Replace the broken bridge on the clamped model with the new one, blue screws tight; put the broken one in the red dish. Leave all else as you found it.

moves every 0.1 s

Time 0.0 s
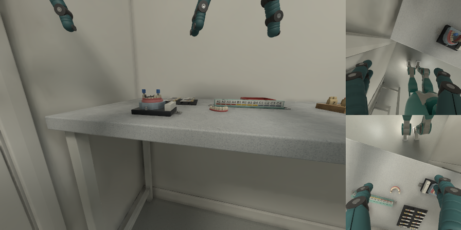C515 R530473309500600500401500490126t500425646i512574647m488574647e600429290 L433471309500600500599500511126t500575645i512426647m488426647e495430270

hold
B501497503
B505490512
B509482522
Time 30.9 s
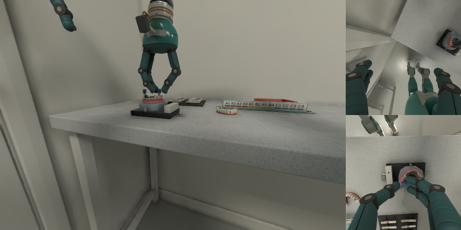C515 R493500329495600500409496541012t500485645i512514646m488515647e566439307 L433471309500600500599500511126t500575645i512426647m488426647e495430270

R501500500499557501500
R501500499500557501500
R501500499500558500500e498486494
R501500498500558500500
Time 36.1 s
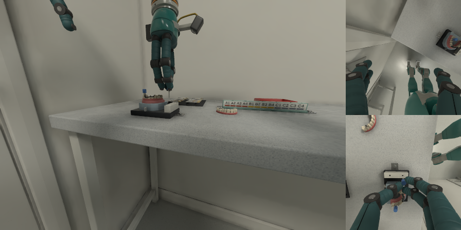C515 R498499322502600493475494403000t500491645i512511647m488504645e569446309 L433471309500600500599500511126t500575645i512426647m488426647e495430270

R500509500e500500500
Re499499500
hold
hold
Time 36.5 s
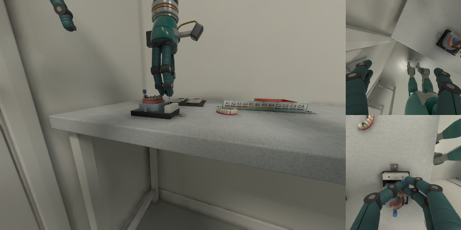C515 R498501322502600493475494404000t500491645i512511647m488504645e569447309 L433471309500600500599500511126t500575645i512426647m488426647e495430270

Ri500494498
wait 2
R500501500
R500502499
R500504499
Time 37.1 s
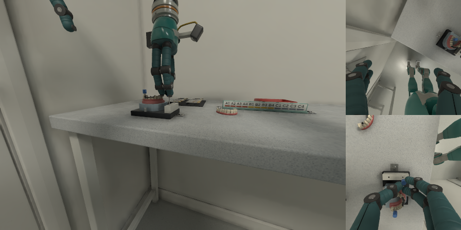C515 R498502322502600493474494404000t500491645i512511647m488504645e569447309 L433472309500600500599500511126t500575645i512426647m488426647e495430270

R500505500
R500505500
R500505500
R500505500
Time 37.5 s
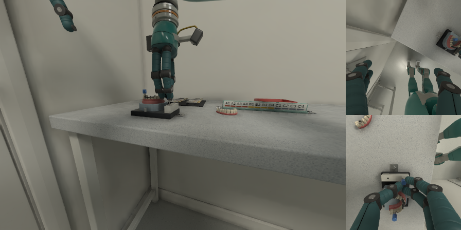C515 R498503322502600493474494404000t500491645i512511647m488504645e569448310 L433472309500600500599500511126t500575645i512426647m488426647e495430270

R500505500
R500505500
R500505500
R500504500
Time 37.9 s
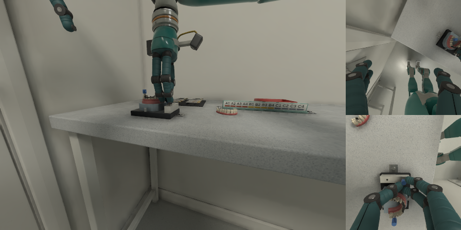C515 R498506322502600493474494404000t500491645i512511647m488504645e569450310 L433472309500600500599500511126t500575645i512426647m488426647e495430270

hold
hold
Rt500503499i500495498
Rt500501500i500498500
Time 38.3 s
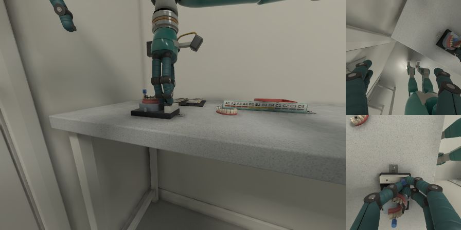C515 R498507322502600493474494404000t500491645i512511647m488504645e569450310 L433472309500600500599500511126t500575645i512426647m488426647e495430270

Rt500499500i500501500m500501500
Rt500498500i500502500m500503500
R500500500t500497500i500504500m500504500
Rt500496500i500504500m500505500
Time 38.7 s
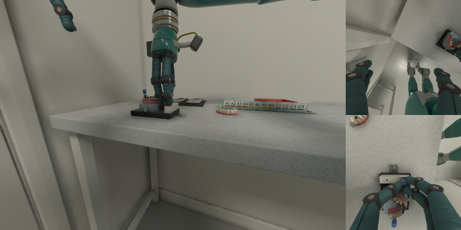C515 R498506322502600493474494404003t500489645i512513647m488506645e569450310 L433472309500600500599500511126t500575645i512426647m488426647e495430270

Rm500505501
Rt500497500i500500499m500506501
R500497500i500499500m500505501
R500487500i500499500m500504501
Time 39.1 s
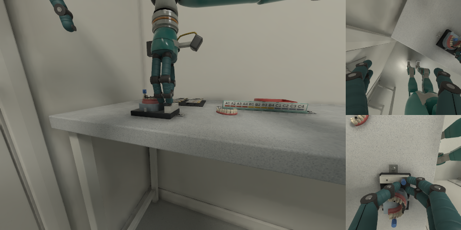C515 R498506322502600493474494404011t500485645i512515647m488512646e569450310 L433472309500600500599500511126t500575645i512426647m488426647e495430270

R500477500500502500500e499487497
R500478500500513500500e501485496
R500485499500526500500e502486496
R499491500500539500500m500501500
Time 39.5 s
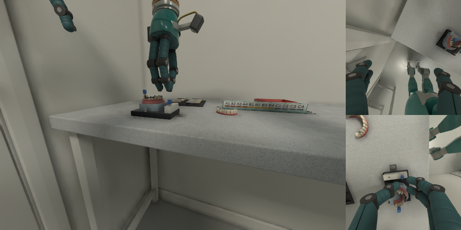C515 R498498322501600493462494408012t500485645i512515647m488514646e569444308 L433472309500600500599500511126t500575645i512426647m488426647e495430270

R497492500501549500500
R496494500501553499500e500488496
R494494501500553499500e498485495
R493495502500554499500e495487496
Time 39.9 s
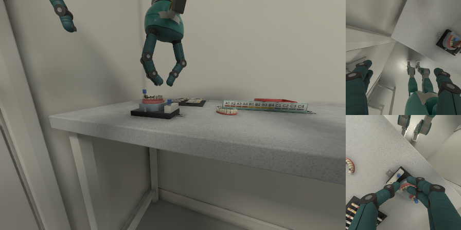C515 R496495322497600495410495457013t500485645i512515647m488514646e570439307 L433472309500600500599500511126t500575645i512426647m488426647e495430270

R492496503500554499500e494488496
R490498504500554499500e491488496
R489499506501554499500e488489497
R488500507501553499500e486490497
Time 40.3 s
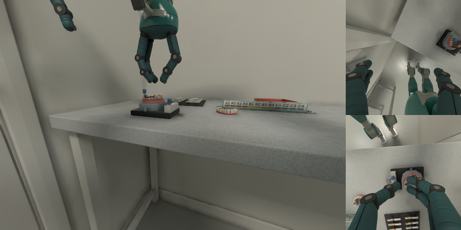C515 R492493324496600499411497545013t500485645i512515647m488515646e566434305 L433471309500600500599500511126t500575645i512426647m488426647e495430270

R487500508500553499500e483491497
R488501508499553499500e481490496
R488500509499554499500
R489500508500554500500
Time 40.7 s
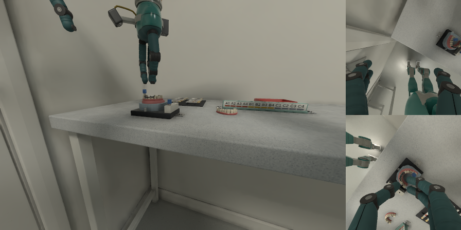C515 R487493328498600501470498595013t500485645i512515647m488515646e557430304 L433471309500600500599500511126t500575645i512426647m488426647e495430270

R490501508500554500500e483493496
R492501508499554499500e483493495
R494501507499553499500e484493495
R495502506500553500500e487493495
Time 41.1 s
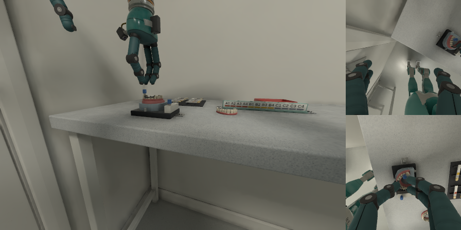C515 R483494332500600501549499587013t500485645i512515647m488515646e550427302 L433471309500600500599500511126t500575645i512426647m488426647e495430270

R496502505500554500500e489494495
R498504504499554500500e490494495
R499506503499551500500
R499508502500539500500
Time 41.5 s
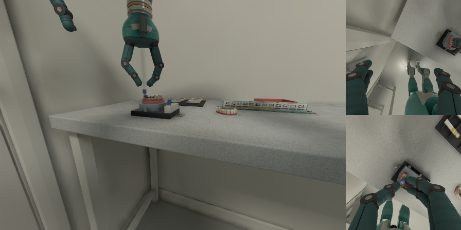C515 R482495334501600500597499526013t500485645i512515647m488515646e546425300 L433471309500600500599500511126t500575645i512426647m488426647e495430270

R500511501500525500500
R500512500500511501500
R500512499t500504500i500495500m500496500
R500508500500500500500t500505500i500494500
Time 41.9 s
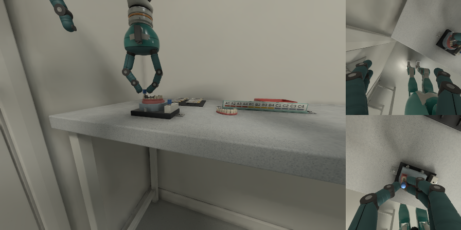C515 R482500334500600500600500503011t500485645i512514647m488514646e545426300 L433472309500600500599500511126t500575645i512426647m488426647e495430270

R500503500m500496500
Rt500499500i500494500m500495500
Ri500494500m500495500
Rm500495500
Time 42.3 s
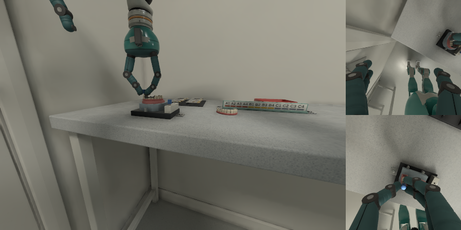C515 R482501334500600500600500503004t500487646i512508647m488509647e545426300 L433472309500600500599500511126t500575645i512426647m488426647e495430270

Rt500501500i500498499m500498500
Rt500507497i500495497m500497498
Rt500513495i500491495m500493496
Rt500516493i500487494m500490495
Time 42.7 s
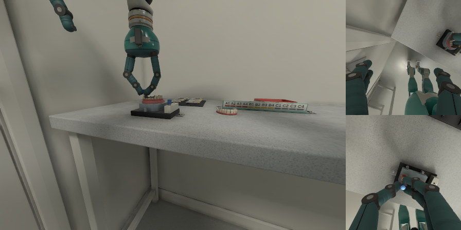C515 R482501334500600500600500503002t500487645i512507647m488507646e545426300 L433472309500600500599500511126t500575645i512426647m488426647e495430270

Ri500487494
R500500500500496500500i500486494
R499500500500476500500e501503502
R498500500500458501500m500493497
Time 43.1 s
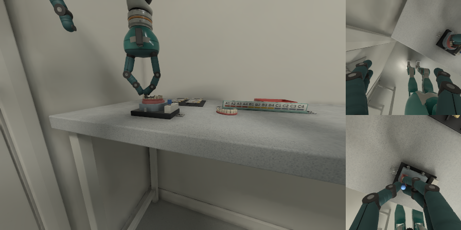C515 R482501334501600500598499519001t500488645i512508648m488504645e545427301 L433472309500600500599500511126t500575645i512426647m488426647e495430270

R500500500500509500500i500484492
hold
R500500500
hold
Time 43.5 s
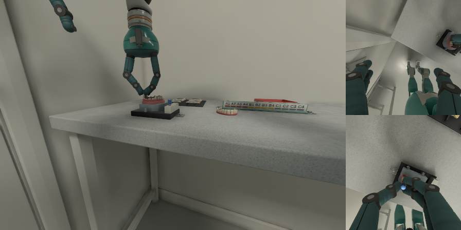C515 R482501334501600500599499510000t500489645i512507647m488504645e545427301 L433472309500600500599500511126t500575645i512426647m488426647e495430270

hold
Rt500510496i500489495m500496498
Rt500503499i500497499m500499500
Rt500499500i500501500m500501500
Rt500498500i500503500m500502500
Rt500497500i500504500m500503500
Rt500496500i500505500m500504500
Rm500504500
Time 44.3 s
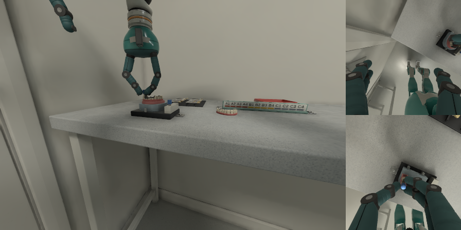C515 R482501334501600500599499511007t500485646i512511647m488508646e545427301 L433472309500600500599500511126t500575645i512426647m488426647e495430270

Rt500500499m500503500
Rt500501500i500504500m500504501
Ri500502500
Ri500502499m500503500
Ri500500499m500502500
hold
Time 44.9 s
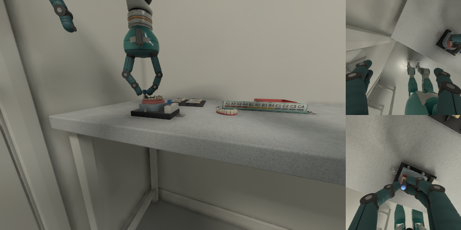C515 R482501334501600500599499511012t500485645i512515647m488513646e545427301 L433472309500600500599500511126t500575645i512426647m488426647e495430270

Rm500501501
hold
R500500500500504500500
R501500501500516501500
R502500502500524501500t500505500i500495500m500495500e499494496
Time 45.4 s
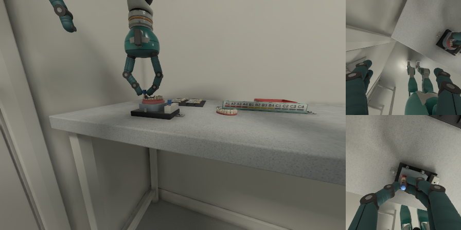C515 R482501334500600500600500495012t500485646i512515646m488514647e546427301 L433472309500600500599500511126t500575645i512426647m488426647e495430270

R502500501500519500500
R500500500500510500500t500503500m500494500
Rt500499500i500495500m500494500
Rt500499499i500495500m500494499
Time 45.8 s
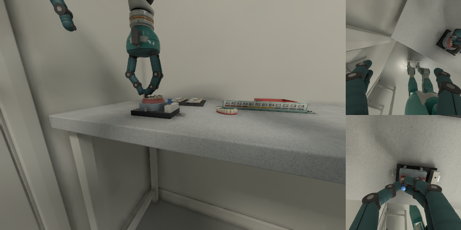C515 R482501334499600500598501481005t500486646i512509647m488508647e545425300 L433471309500600500599500511126t500575645i512426647m488426647e495430270

Ri500495500m500499499
Rt500506498i500498499m500496498
Rt500512496i500495497m500493497
Rt500514495i500494496m500490496
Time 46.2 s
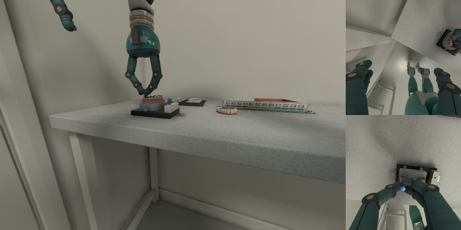C515 R482501334499600500598501482001t500488645i512504645m488508647e545425300 L433471309500600500599500511126t500575645i512426647m488426647e495430270

Rt500512495
Rt500512495i500496498m500488495
Rt500514493i500496498m500486493
Rt500516492i500495498m500484493
Rt500519490i500494497m500482491
Rt500521489i500493496m500480490
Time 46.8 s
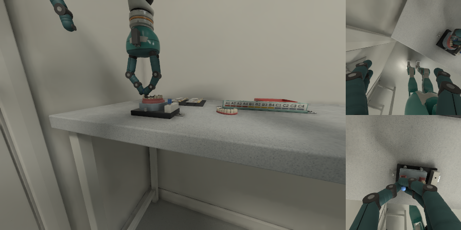C515 R482501334500600500598500482000t500489645i512498642m488508647e545425300 L433471309500600500599500511126t500575645i512426647m488426647e495430270

Rt500523488i500492496m500478489
R501500500500497500500i500493496
R500500500500481500500
R499500499500466500500m500477488
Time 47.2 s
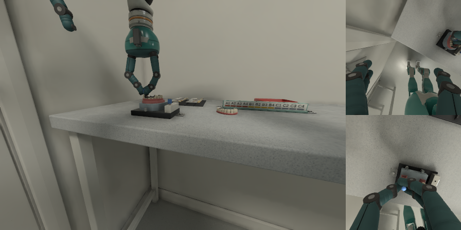C515 R482501334500600500600500501000t500491645i512497641m488507647e545426300 L433471309500600500599500511126t500575645i512426647m488426647e495430270

R499500500500459501500m500478489e505507505
R500499500500457501500
R499499499501457501500
R499500499501461501500t500516492i500495498m500484493
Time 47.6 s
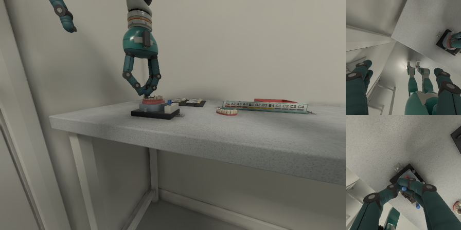C515 R481501334500600500580500560000t500491645i512497641m488508647e547430303 L433472309500600500599500511126t500575645i512426647m488426647e495430270

R500499500500474500500t500504498i500499499m500495498
R500499500500488500500t500499500i500501500m500501500
Rt500498500i500502500m500502500e499498499
R500500500t500497499i500504500m500503499
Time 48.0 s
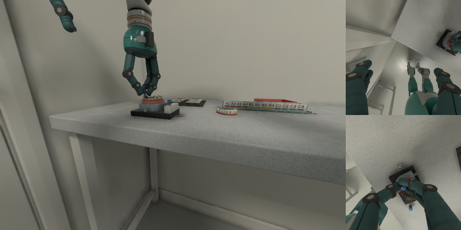C515 R481501334500600500569500573000t500488645i512498642m488510647e547431303 L433472309500600500599500511126t500575645i512426647m488426647e495430270

Rt500496500i500506501m500505500
Rt500495500i500511503m500506499
Rt500497501i500511504m500504500
R500500500500507500500t500500501i500510504
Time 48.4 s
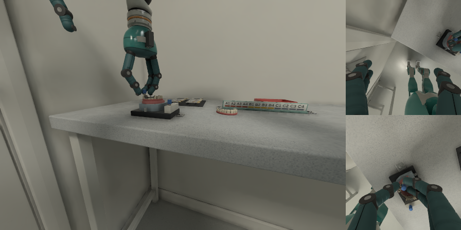C515 R481501334499600500570500572011t500484645i512509645m488515647e547431303 L433472309500600500599500511126t500575645i512426647m488426647e495430270

R501500500500523500500t500501500i500507502
R501500501500536500500i500504501e498493496
R502500501499540500500
R502500500499540500500e496491495
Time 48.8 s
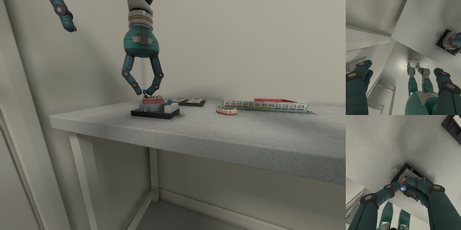C515 R482501334499600500596501527012t500485645i512514646m488515647e547429302 L433472309500600500599500511126t500575645i512426647m488426647e495430270

R502500500500540499500
R501500500500533499500t500504500i500496500m500495500
R501500500500520500500
R501500500500508500500t500504500m500495500
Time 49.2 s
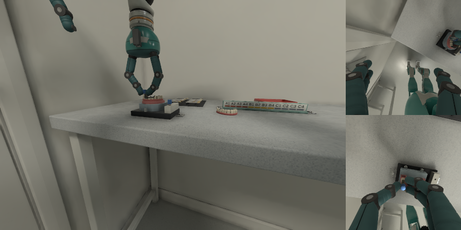C515 R482501334499600500599501487007t500487646i512511646m488511647e545426300 L433472309500600500599500511126t500575645i512426647m488426647e495430270

R501500500500502500500t500499500i500496500m500494500
Ri500496501m500495500
R500500500500500500500m500494500
Rt500501500i500498500m500498500
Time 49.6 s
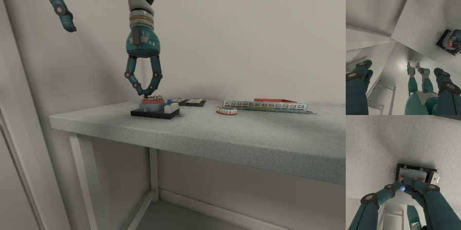C515 R482501334500600500599500486004t500485646i512507647m488507647e545426300 L433472309500600500599500511126t500575645i512426647m488426647e495430270

R499500500500489500500t500508497i500496497m500495497
R498500500500466500500t500512495i500494496m500493496e501505503
R498500500500448501500t500510496
R497500499500442501500t500511495i500492496m500492496
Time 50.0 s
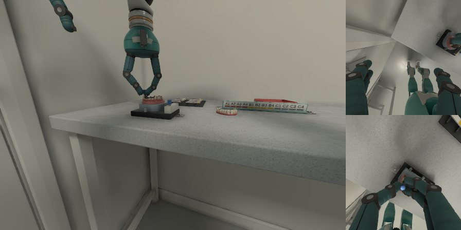C515 R482501334500600500592501540003t500488645i512510647m488506646e546428302 L433472309500600500599500511126t500575645i512426647m488426647e495430270

R497500499501442501500t500513494i500487494m500491496e504511506
R498499498501441501500t500514494i500484493m500490496
R498499497500441500500t500516493i500482492m500489495e504510505
R499499498500441500500t500517491i500492496m500485492
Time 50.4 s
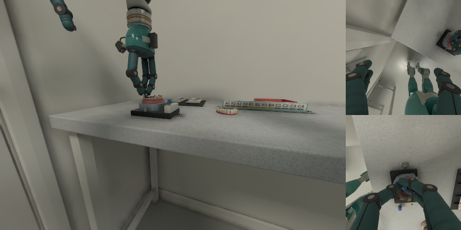C515 R481501333500600500537500593000t500490644i512498642m488507647e548433304 L433471309500600500599500511126t500575645i512426647m488426647e495430270

R499500498500441501500t500517491m500484492e505508504
R499499498500441501500t500518491i500495498m500483492
R499499498500441501500t500518491
R499499498500441501500e504509504
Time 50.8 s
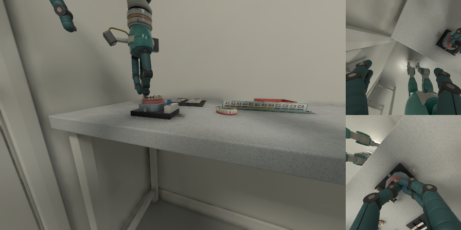C515 R482501332500600500442500582000t500491644i512498642m488505646e550437306 L433472309500600500599500511126t500575645i512426647m488426647e495430270

R499499497500441501500
R499499497500441501500
R500499497500441501500t500518490i500494497e502507503
R500499497500441500500
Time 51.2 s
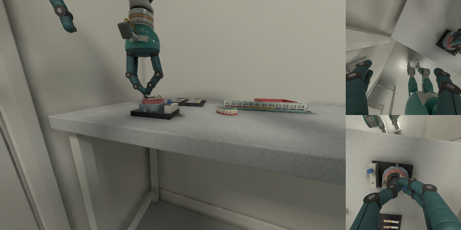C515 R482501332499600500400499508000t500491644i512498642m488506646e552441308 L433472309500600500599500511126t500575645i512426647m488426647e495430269

R500499497501441500500
R501499497500440500500e503507502
R501499497500441500500
R502499497500441500500
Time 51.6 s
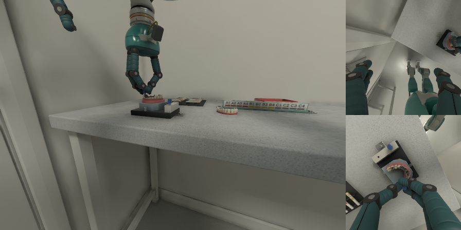C515 R483501333499600501431500428000t500491644i512498642m488506646e553444309 L433471309500600500599500511126t500575645i512426647m488426647e495430269

R502499498500441500500e502507502
R502499498500441500500
R502499498500441499500e500505501
R502499499500440499500
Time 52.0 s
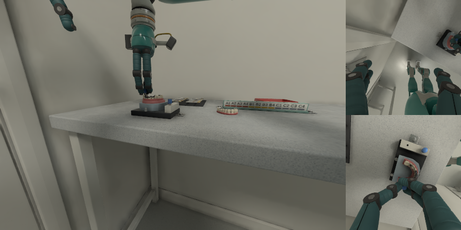C515 R483501333499600500513500401000t500491644i512497642m488506646e554448310 L433471309500600500599500511126t500575645i512426647m488426647e495430269

R502499500501441500500
R502499500501441500500e501504501
R503499500500451499500t500517491i500496498m500485493
R503499500500473499500t500509495i500503501m500494496
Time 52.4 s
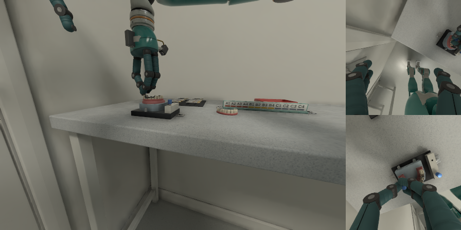C515 R482501334499600500578500437000t500490645i512497642m488505646e553450310 L433472309500600500599500511126t500575645i512426647m488426647e495430270

R503499500500490500500t500498500i500513504m500505500
Rt500494501i500517504m500509500
Rt500494501m500510500
hold
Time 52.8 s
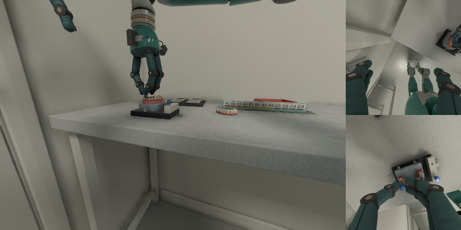C515 R483501334499600500581501441011t500484646i512513646m488514646e553451311 L433472309500600500599500511126t500575645i512426647m488426647e495430270

Rm500503500
R500500500500511500500t500500499
R501500499500533499500t500501500
R502500498500550499500m500499500e502493499
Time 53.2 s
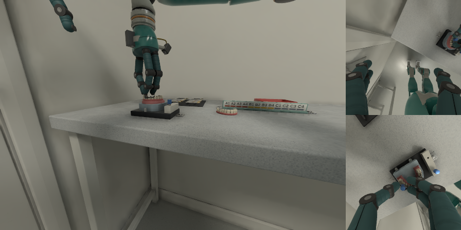C515 R483501333500600500557500418014t500484645i512515646m488515646e553451311 L433472309500600500599500511126t500575645i512426647m488426647e495430270

R501500498499557500500
R501500498499557500500e502492498 Le500501500
R500501497499557499500
R499499497500557499500
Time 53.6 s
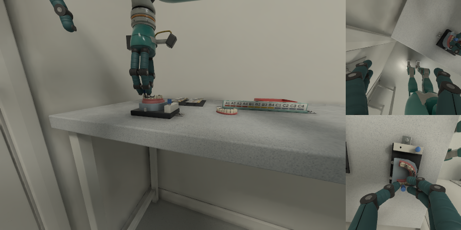C515 R483501332500600500475500403013t500485646i512515646m488515646e554447310 L433471309500600500599500511126t500575645i512426647m488426647e495430270

R499499497500558500500e499491498
R499501498499557500500
R498500499499557500500e499491497
R497500499499557500500
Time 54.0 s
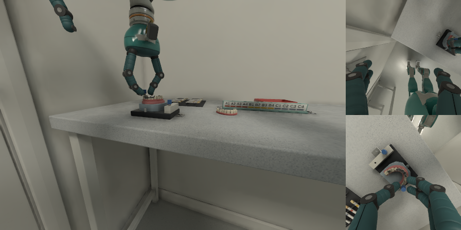C515 R482501332499600500410500456013t500485646i512515646m488515646e553444309 L433472309500600500599500511126t500575645i512426647m488426647e495430270

R498499499500557500500
R498500499499558500500e497491497
R498500501499558500500
R497500501499558499500
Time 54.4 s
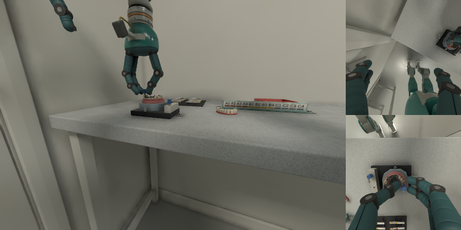C515 R482501332499600500409500541013t500485646i512515646m488515646e552440308 L433471309500600500599500511126t500575645i512426647m488426647e495430270

R498501501500557499500e495490496
R498501501500556500500
R499500502500558500500e496490496
R499500502499558500500
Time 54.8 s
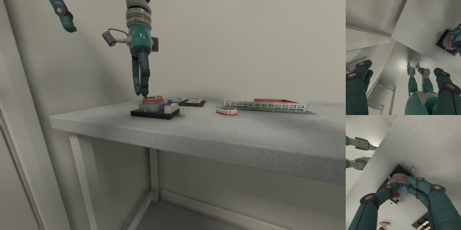C515 R481501332500600500471500596013t500485646i512515646m488515646e550437306 L433472309500600500599500511126t500575645i512426647m488426647e495430270

R499500502499557500500e497492496
R500501503500558500500
R501500502500557499500e496490495
R501500502500557499500
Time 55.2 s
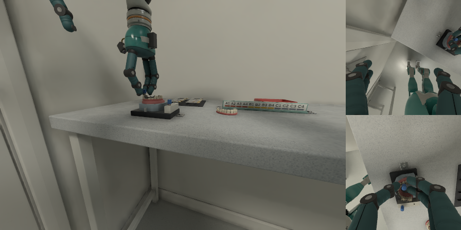C515 R481501333500600500554500584013t500485646i512515646m488515646e548433304 L433472309500600500599500511126t500575645i512426647m488426647e495430270

R502500502500557500500e495486493
R502501501500557500500
R502499501500558500500
R502500500499547500500t500505500i500496500m500496500
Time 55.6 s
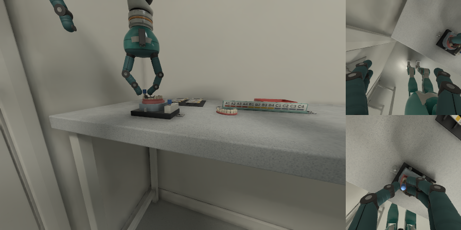C515 R482501334499600500599501515013t500485646i512515646m488515646e546428302 L433472309500600500599500511126t500575645i512426647m488426647e495430270

R501500500500527500500
R501500500500510500500t500505500i500496500
Rt500500499i500495500m500496500e498497498
Rt500499499i500495500m500496500
